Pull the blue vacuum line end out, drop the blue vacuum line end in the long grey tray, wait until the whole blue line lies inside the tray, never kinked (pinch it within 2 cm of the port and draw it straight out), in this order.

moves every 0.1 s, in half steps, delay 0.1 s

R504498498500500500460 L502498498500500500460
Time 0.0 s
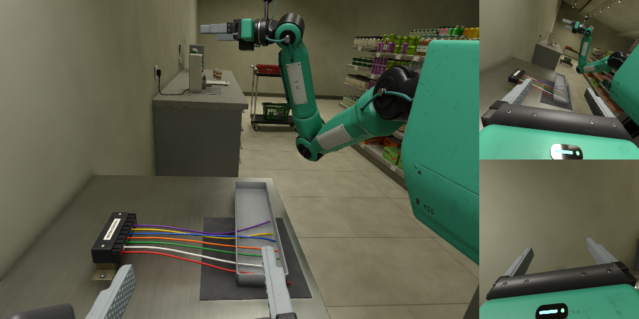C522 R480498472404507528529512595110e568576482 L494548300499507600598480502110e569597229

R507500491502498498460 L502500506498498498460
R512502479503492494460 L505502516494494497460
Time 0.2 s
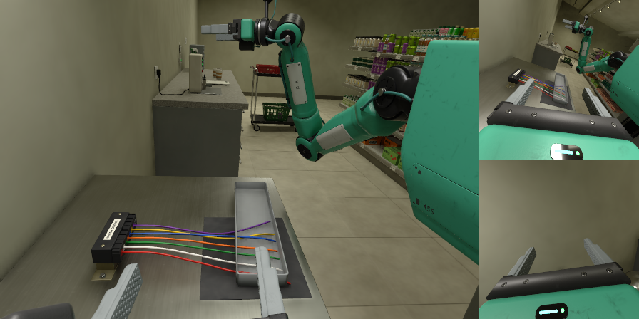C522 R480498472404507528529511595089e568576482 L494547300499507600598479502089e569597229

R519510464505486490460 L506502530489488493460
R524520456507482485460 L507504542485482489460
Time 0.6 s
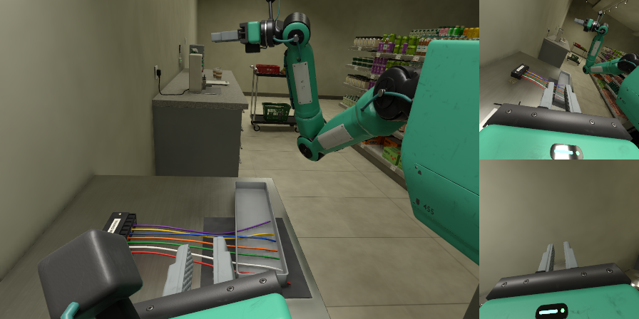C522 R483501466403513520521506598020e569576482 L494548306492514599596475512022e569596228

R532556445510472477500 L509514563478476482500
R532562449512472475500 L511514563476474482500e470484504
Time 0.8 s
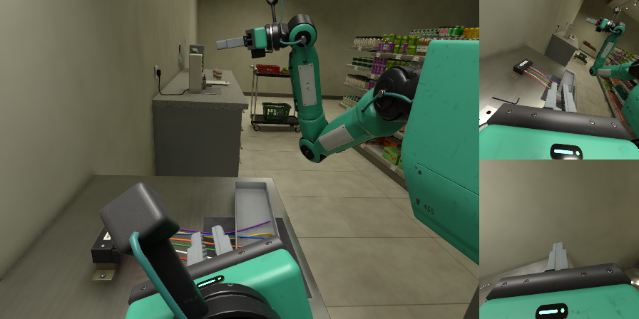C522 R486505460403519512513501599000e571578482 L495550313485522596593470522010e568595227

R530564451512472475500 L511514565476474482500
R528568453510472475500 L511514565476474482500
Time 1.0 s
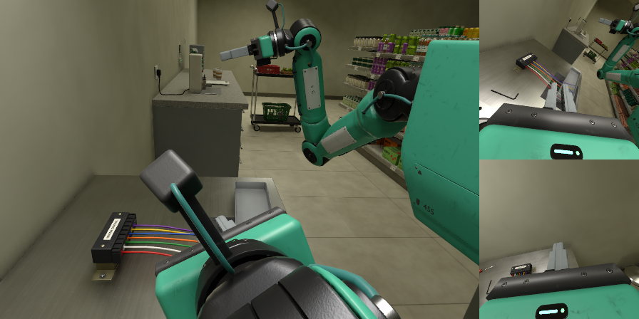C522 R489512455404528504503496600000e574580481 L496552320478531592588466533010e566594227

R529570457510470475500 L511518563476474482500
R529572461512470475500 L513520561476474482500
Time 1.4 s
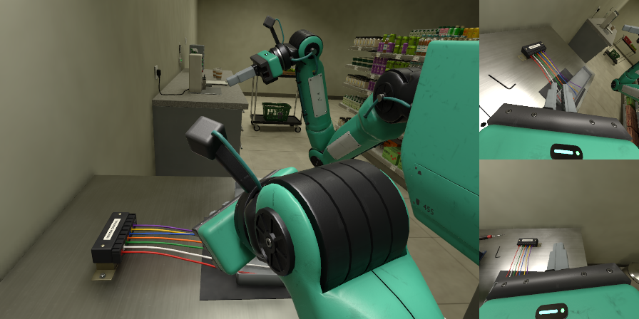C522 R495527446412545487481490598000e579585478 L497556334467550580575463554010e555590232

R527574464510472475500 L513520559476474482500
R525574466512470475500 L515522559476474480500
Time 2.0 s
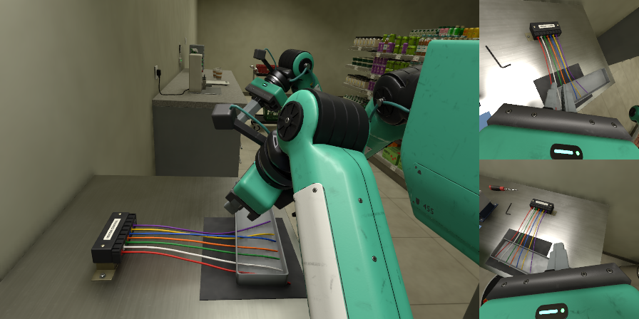C522 R503554436436570469447488584000e590588476 L502564355461577551546468583010e537582255

R524576472510472477500 L517528557476474482500e441426559
R524574474510472475500 L517530555476474482500e445420559
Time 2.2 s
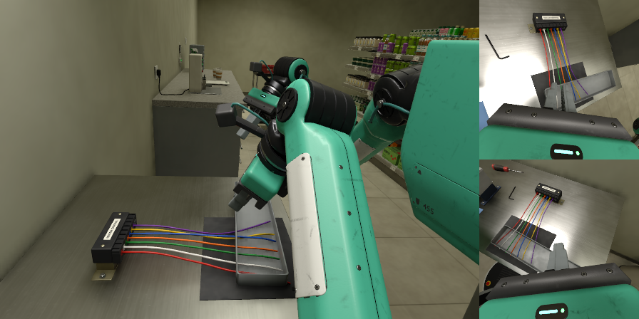C522 R505562433446577466437489577000e593587476 L503567361462583540536473589010e531577262

R522574476512472475500 L517530555476474480500e453422564
R520574476512472475500e517454535 L519530555476474480500e462424569
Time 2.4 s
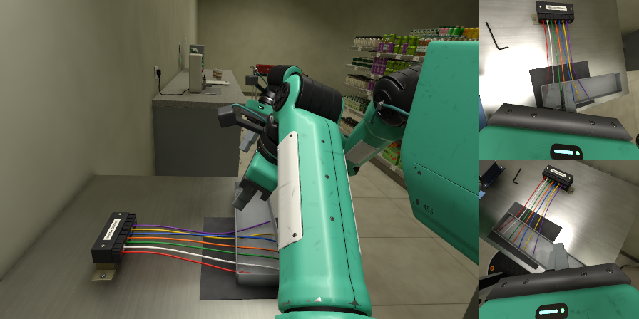C522 R507568431454581465431492572000e595587477 L504570366464588532528477593010e525569268

R520578476510474479500e519448537 L519532555476476482500e468426573
R518580474509480483500e516468523 L518534553478476482500e476430574
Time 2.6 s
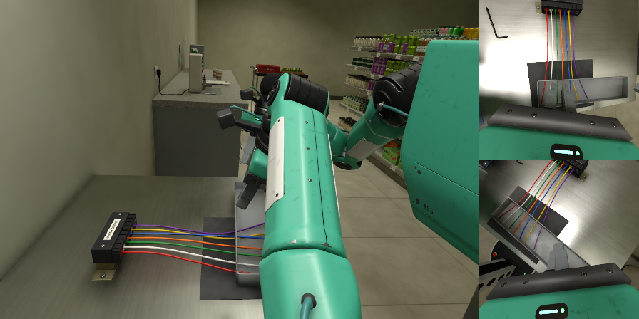C522 R509578428468588464422497562000e597583480 L506574373469593518515486598010e521561276

R512580475505488490500 L516540553481478484500e484436576
R506574475 L515546557483480485500e492444575
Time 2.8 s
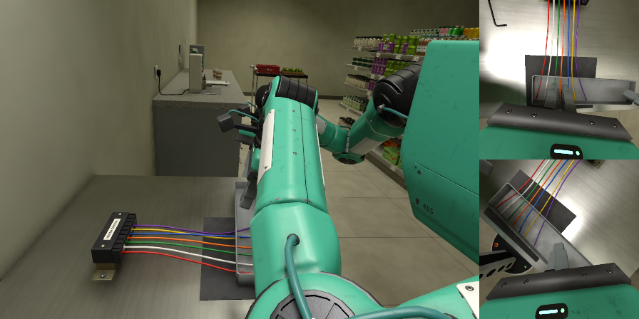C522 R510587426475590465418499557000e598579483 L508578379474596508505493600010e519553284

R502562478 L513554555489488491500e498454566
R500544482 L508556549e504480550
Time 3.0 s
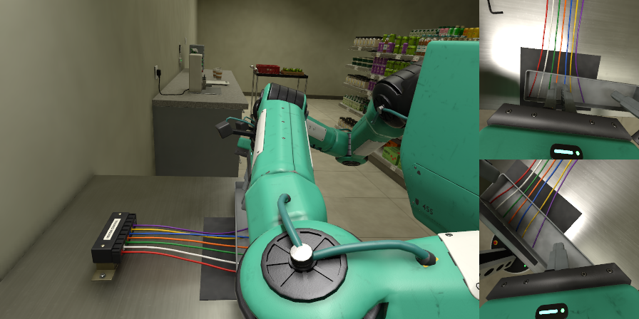C522 R511595423477591465417500556000e600580482 L509584385479598500498500600010e517547292

R499526488 L503552534
L500546518502500500500
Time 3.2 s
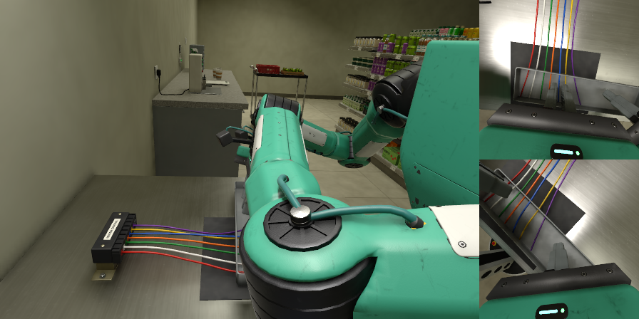C522 R511600422476591465417500556000e601582480 L509590390479598499498501600010e518544297

L499530508
hold
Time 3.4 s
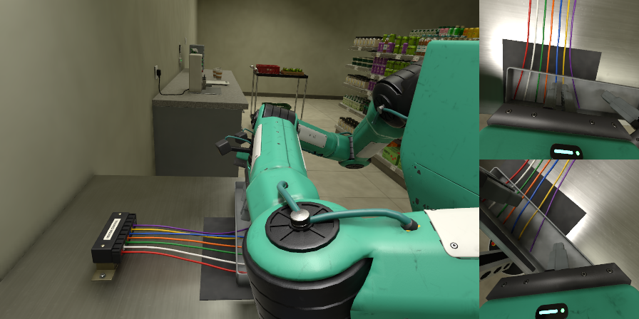C522 R510600421476591465417500556000e602582480 L509595392479598499497500600010e519546299

hold
hold
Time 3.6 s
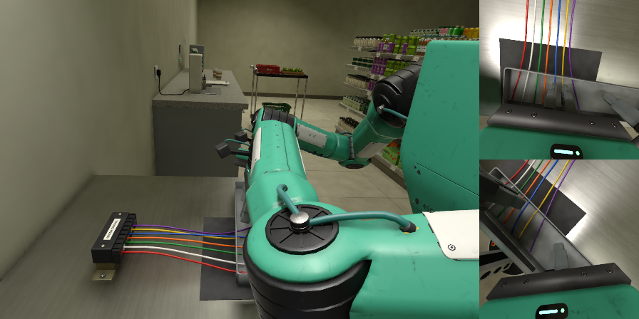C522 R510600421476591465417500556000e602582480 L509595392479598499497500600010e519547299

R502498498
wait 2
R504496498 L504496496
hold
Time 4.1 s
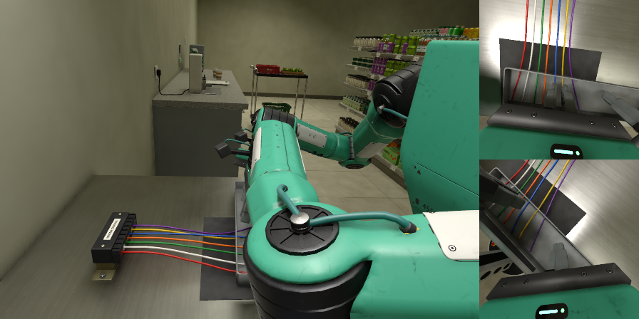C522 R510600421476591465417500556000e602582480 L509595392479598500498500600010e519547299

hold
R502498498
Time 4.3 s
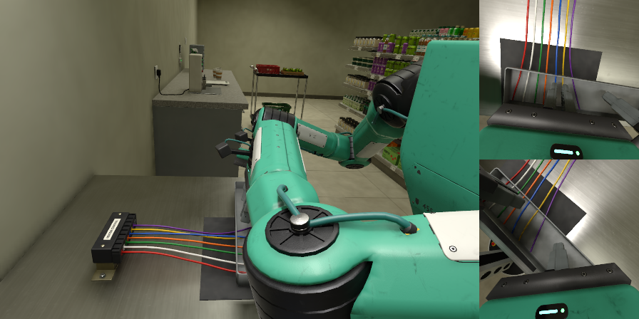C522 R510600421476591465417500556000e602582480 L509595392479598500498500600010e519547299

hold
R504502498 L504502498
R510514495 L503518494
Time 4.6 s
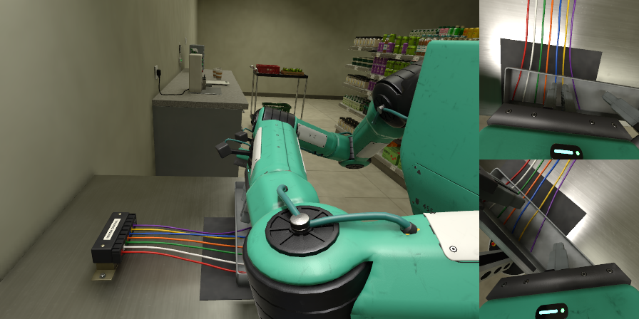C522 R510600421476591465417500556000e602582480 L509595392479598500498500600010e519547299

R514528495 L503538488
R514536495 L499548488
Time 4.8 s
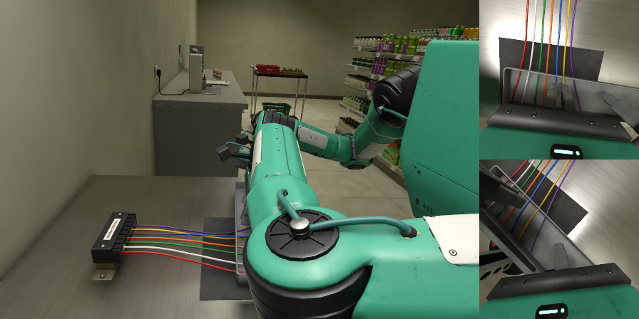C522 R511602421476591465417500556000e603582479 L509598391479598500498500600010e519548298

R510538495 L497550490500502500500
R506536498 L496544494
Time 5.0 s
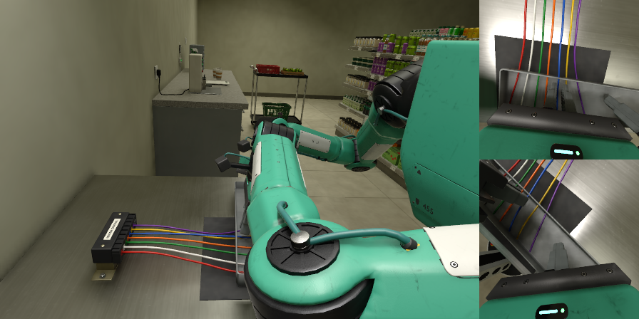C522 R512606420476591465417500556000e605583478 L509603390479598500498500600010e519550297

R504528500 L496532496
R502516500 L498516498
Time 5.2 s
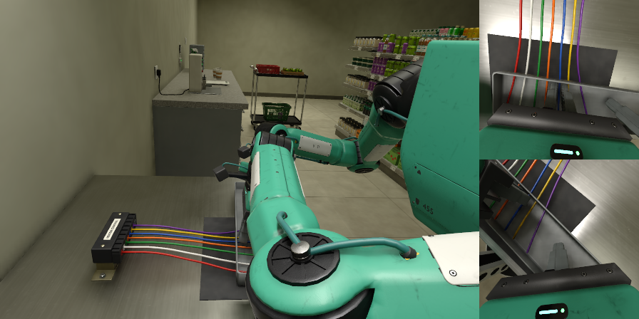C522 R513609420476591465417500556000e607584477 L508607389479598500498500600010e520553297

hold
hold
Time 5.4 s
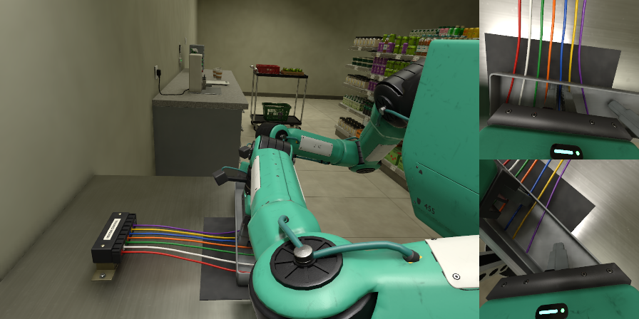C522 R513609420475590465417499556000e608584477 L508609389479598500498500600010e520553297

L500498502500500500490
hold
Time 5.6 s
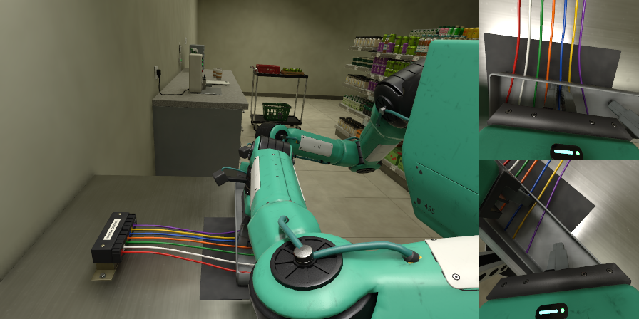C522 R513609420475590465417499556000e608584477 L508609389479598500498500600010e520554297

hold
hold
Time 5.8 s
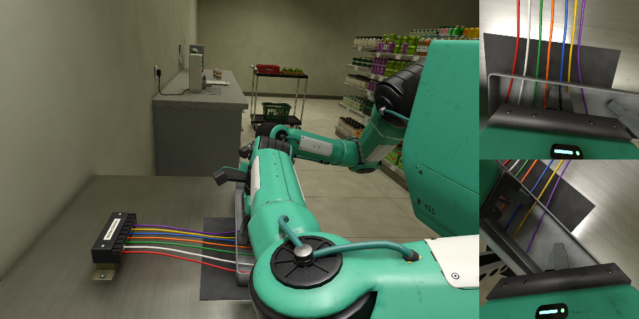C522 R513609420475590464417499556000e608584477 L508609389479598500498500600003e520554297

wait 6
R502512500 L498492500
L498486498
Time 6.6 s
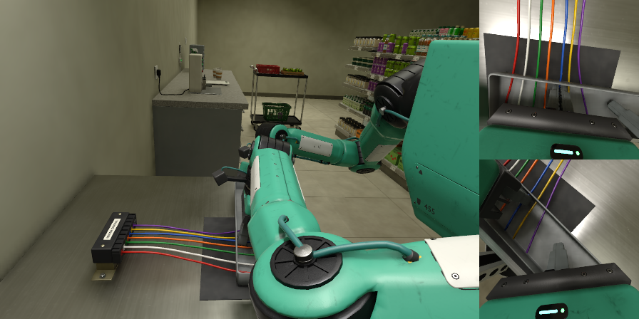C522 R513609420475590464417499556000e608584477 L508609389479598500498500600003e520554297

R502510498 L498482498
L498480498
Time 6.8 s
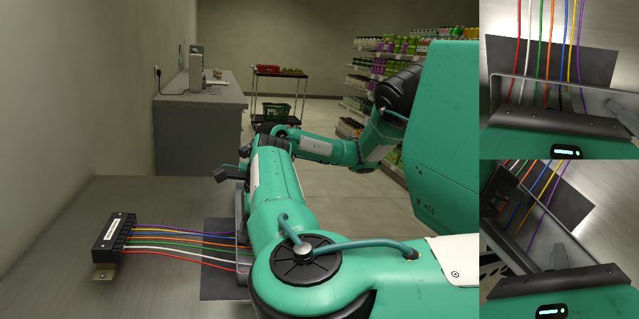C522 R513609420475590464417500556000e608584477 L508608390480598500498500600003e520553297

L496480498
L494480497
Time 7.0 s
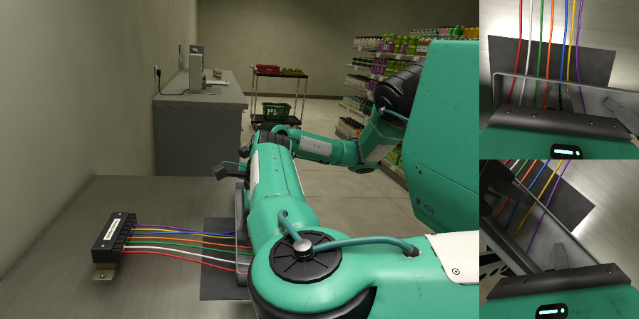C522 R513609420475590465417500556000e608584477 L508606390480598500498500600003e520552297

L494480497
L494480497
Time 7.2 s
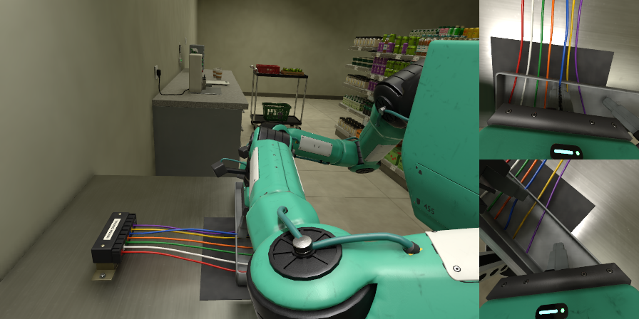C522 R513609420475590465417499556000e608584477 L507605390480598500499500600003e520551297

hold
L494492497
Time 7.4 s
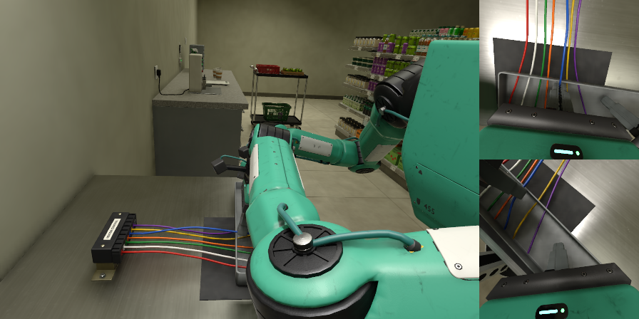C522 R513609420475590465417499556000e608584477 L507603390480598500499500600003e519551297

hold
hold
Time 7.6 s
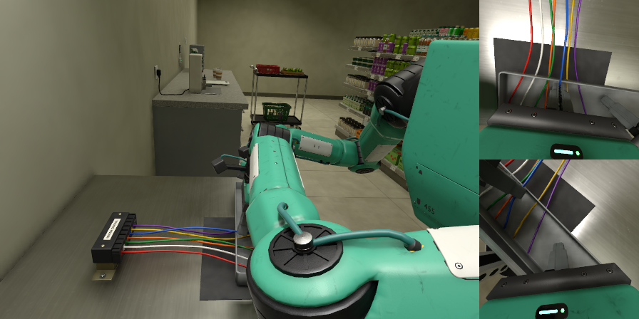C522 R513609420475590465417499556000e608584477 L507603390480598500499500600003e519551297

hold
hold
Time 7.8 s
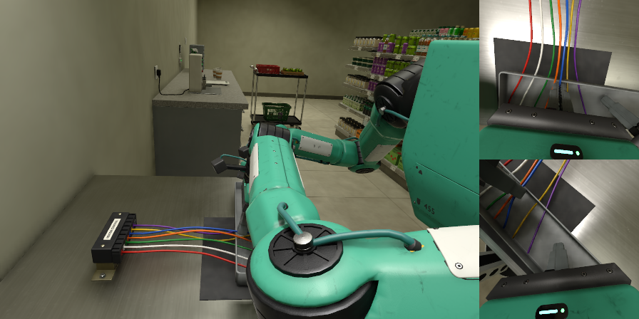C522 R513609420475590465417499556000e608584477 L507603390480598500499500600003e519551297

hold
L492494497
L488492497
L486492497
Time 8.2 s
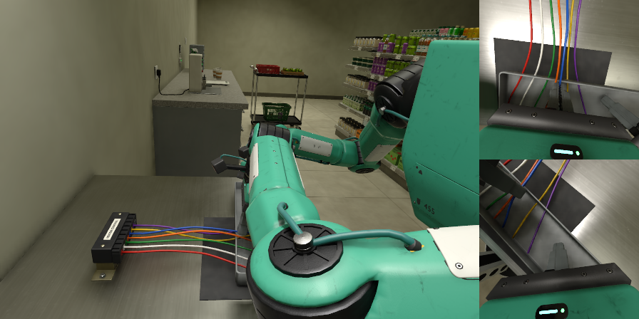C522 R513609420475590465417499556000e608584477 L507603390480598500499500600003e519550297

L486492497
L484490495
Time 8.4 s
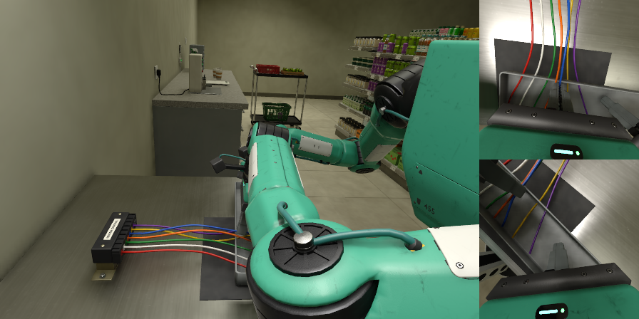C522 R513609420475590465417499556000e608584477 L507602390481598500499500600003e519550297

L484490495
hold
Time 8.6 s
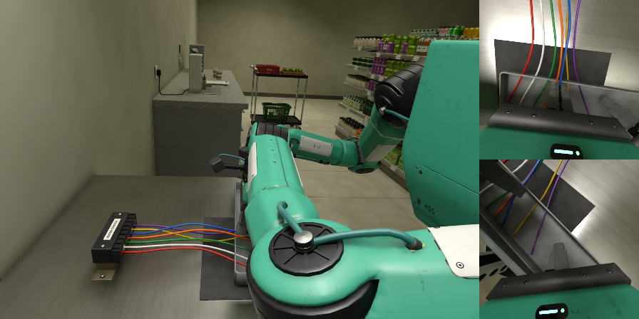C522 R512609420475590465417499556000e607584477 L507602389481598500499500600003e519550297

hold
hold
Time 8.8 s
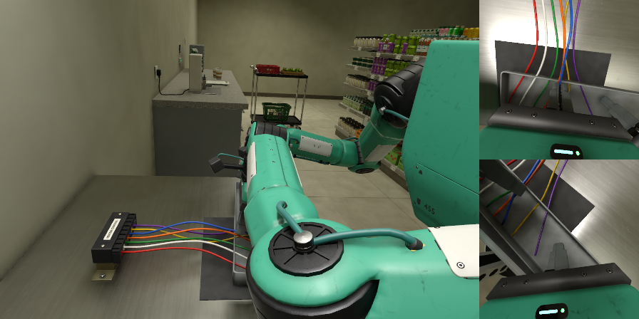C522 R512609420475590465417499556000e607584477 L506602389481598500499500600003e519550297

L488492497
hold
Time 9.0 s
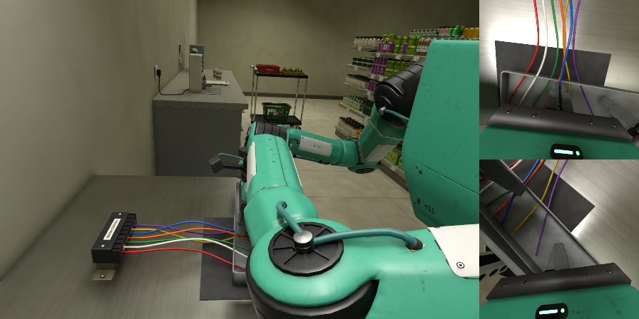C522 R512609420475590465417499556000e607584477 L506602389481598500499500600003e519550297

hold
hold
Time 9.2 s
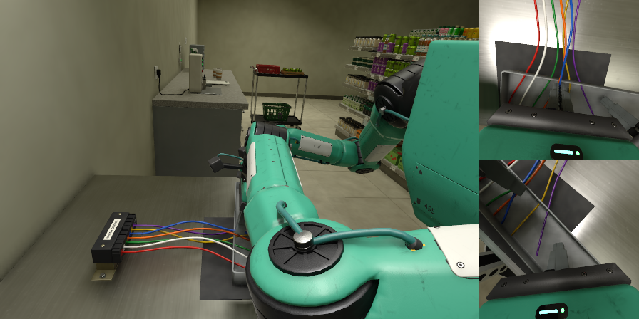C522 R512609420475590465417499556000e607584477 L506602389481598500499500600003e519550296

hold
hold
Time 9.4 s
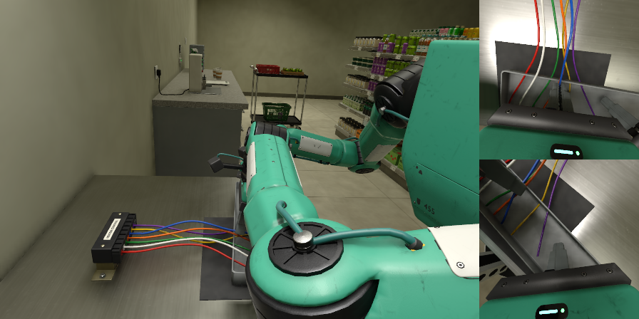C522 R512609420475590465417499556000e607584477 L506602389481598500499500600003e519550296

hold
hold
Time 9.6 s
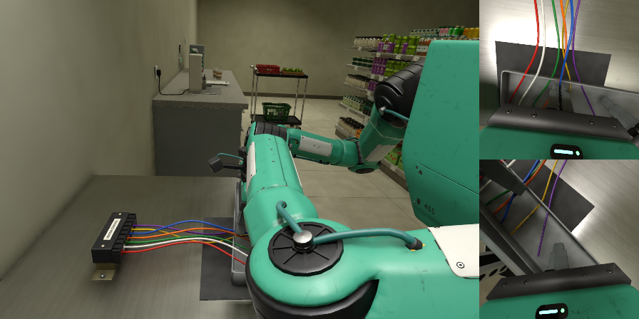C522 R512609420475590465417499556000e607584477 L506602389481598500499500600003e519550296

hold
hold
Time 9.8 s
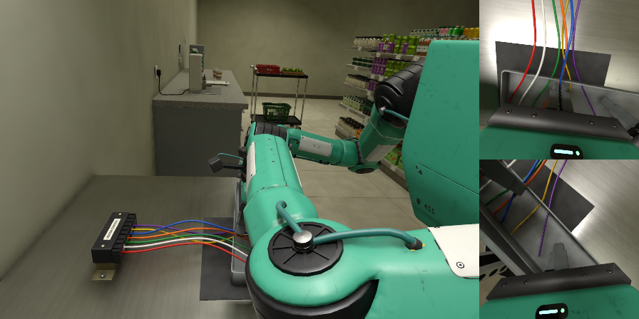C522 R512609420475590465417499556000e608584477 L506602389481598500499500600003e519550296

hold
hold
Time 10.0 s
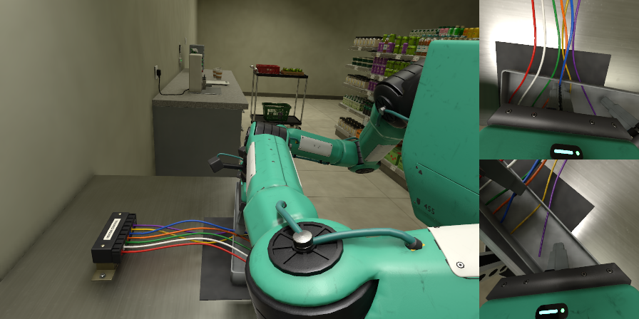C522 R512609420475590465417499556000e608584477 L506602389481598500499500600003e519550296

hold
hold
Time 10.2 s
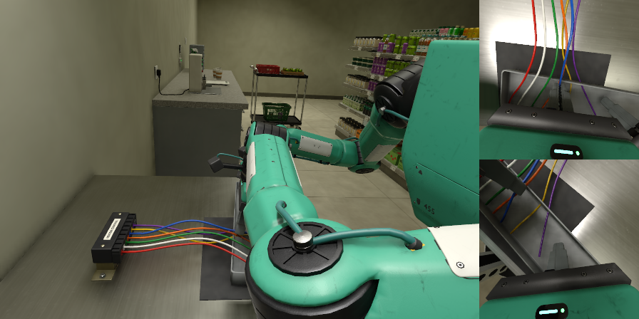C522 R512609420475590465417499556000e608584477 L506602389481598500499500600003e519550296

hold
hold
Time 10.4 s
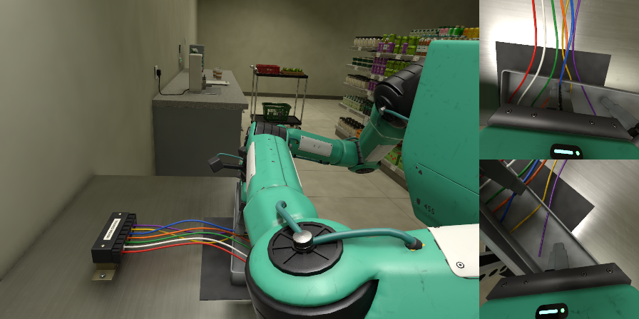C522 R512609420475590465417499556000e608584477 L506602389481598500499500600003e519550296

hold
hold
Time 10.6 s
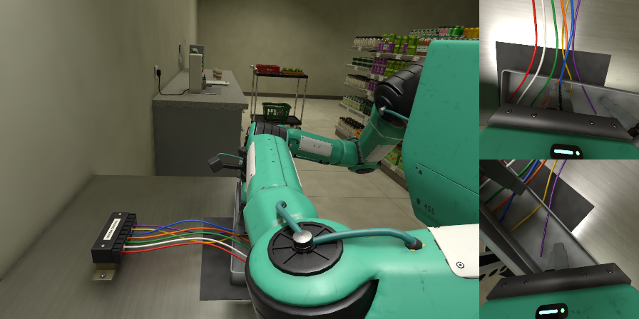C522 R512609420475590465417499556000e608584477 L506602389481598500499500600003e519550296

hold
hold
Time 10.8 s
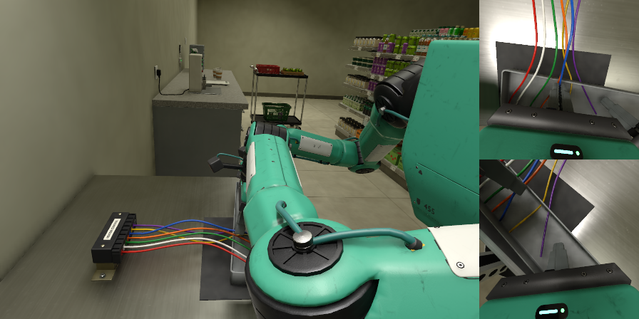C522 R512609420475590465417499556000e608584477 L506602389481598499499500600003e519550296

hold
hold
